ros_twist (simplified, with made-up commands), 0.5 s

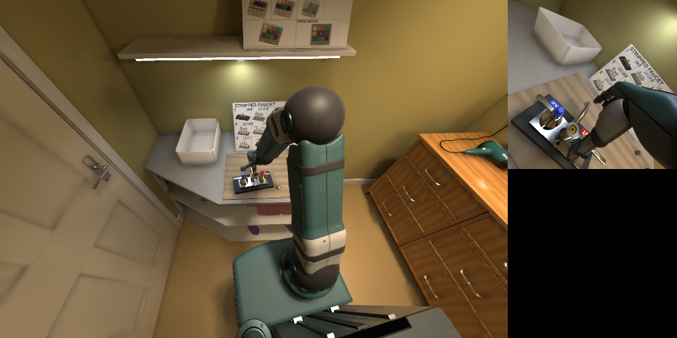R 542 51 152, 0 0 -100, 100 8 0, 69, tips 15 -11 123, 15 103 125, 6 44 74. Base. Head -12 52. Camera 14 157 821, 61 -13 -78, -21 -98 0

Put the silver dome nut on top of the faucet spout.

twist: {linear: {x: -0.034, y: -0.112, z: -0.016}, angular: {x: -0.01, y: -0.02, z: -0.23}}
gripper: {position: 0.031}
thumb: {thumb_x: 0.000, thumb_y: 0.051, thumb_z: 0.000}
index: {index_x: 0.000, index_y: -0.045, index_z: 0.000}
middle: {middle_x: 0.000, middle_y: 0.000, middle_z: 0.000}
cmd_vel: {linear: {x: 0.000, y: 0.000}, angular: {z: 0.000}}
head: {pan: 0.00, tilt: 0.00}
